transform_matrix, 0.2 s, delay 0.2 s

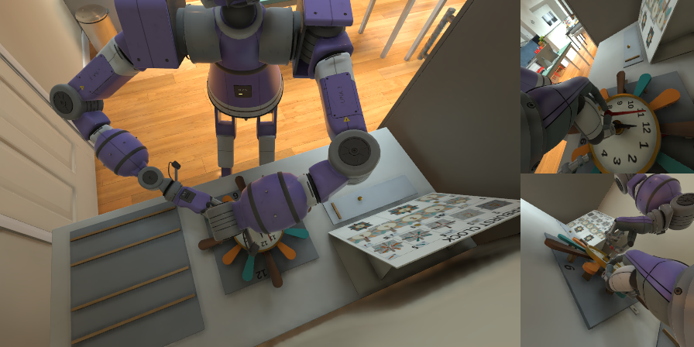R 356 -85 17, 21 48 -85, 35 78 52, 0, tips 33 78 95, 29 111 120, 5 40 64, -10 37 58. L 394 58 80, -1 0 -100, 73 -69 -1, 3, tips 18 -34 106, 19 -58 108, 7 -44 67, -10 -42 59. Base. Camera 625 34 785, -48 3 -88, 0 100 3
right matrix: -0.911 0.352 0.214 0.356 0.412 0.776 0.478 -0.085 0.003 0.524 -0.852 0.017; gripper: 0.000; thumb: 0.033 0.078 0.095; index: 0.029 0.111 0.120; middle: 0.005 0.040 0.064; ring: -0.010 0.037 0.058
left matrix: 0.686 0.728 -0.009 0.394 0.728 -0.686 0.001 0.058 -0.006 -0.007 -1.000 0.080; gripper: 0.003; thumb: 0.018 -0.034 0.106; index: 0.019 -0.058 0.108; middle: 0.007 -0.044 0.067; ring: -0.010 -0.042 0.059
base: 0.000 0.000 0.000

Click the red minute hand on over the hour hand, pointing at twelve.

right matrix: -0.908 0.363 0.209 0.357 0.419 0.787 0.453 -0.082 0.000 0.499 -0.867 0.012; index: 0.028 0.115 0.119
left matrix: 0.713 0.701 0.000 0.399 0.701 -0.713 -0.003 0.049 -0.002 0.002 -1.000 0.078; gripper: 0.000; thumb: 0.019 -0.035 0.105; index: 0.019 -0.055 0.106; middle: 0.007 -0.045 0.066
